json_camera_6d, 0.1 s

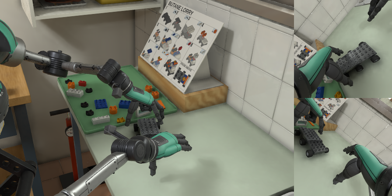R 57 174 932, 20 64 74, 68 -63 37, 96, tips 15 -12 123, 21 106 124, 4 106 125, -13 107 122, -28 104 102. L -10 82 1107, 3 87 50, -99 9 -10, 96, tips 15 12 123, 24 -105 125, 6 -105 126, -10 -40 66, -21 -40 60. Base. Camera 674, 1 -87 -49
{"right": {"position": [0.057, 0.174, 0.932], "rotation": [-0.702, -0.428, 0.570, 0.683, -0.633, 0.365], "gripper": 0.096, "thumb": [0.015, -0.012, 0.123], "index": [0.021, 0.106, 0.124], "middle": [0.004, 0.106, 0.125], "ring": [-0.013, 0.107, 0.122], "little": [-0.028, 0.104, 0.102]}, "left": {"position": [-0.010, 0.082, 1.107], "rotation": [0.133, 0.491, -0.861, -0.991, 0.091, -0.101], "gripper": 0.096, "thumb": [0.015, 0.012, 0.123], "index": [0.024, -0.105, 0.125], "middle": [0.006, -0.105, 0.126], "ring": [-0.010, -0.040, 0.066], "little": [-0.021, -0.040, 0.060]}, "base": [0.000, 0.000, 0.000]}

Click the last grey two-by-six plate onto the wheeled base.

{"right": {"position": [0.057, 0.174, 0.932], "rotation": [-0.702, -0.428, 0.570, 0.683, -0.633, 0.365], "gripper": 0.096, "thumb": [0.015, -0.012, 0.123], "index": [0.021, 0.106, 0.124], "middle": [0.004, 0.106, 0.125], "ring": [-0.013, 0.107, 0.122], "little": [-0.028, 0.104, 0.102]}, "left": {"position": [-0.020, 0.073, 1.099], "rotation": [0.133, 0.491, -0.861, -0.991, 0.073, -0.112], "gripper": 0.088, "thumb": [0.015, 0.003, 0.124], "index": [0.024, -0.099, 0.125], "middle": [0.006, -0.100, 0.125], "ring": [-0.010, -0.041, 0.065], "little": [-0.021, -0.040, 0.059]}, "base": [0.000, 0.000, 0.000]}
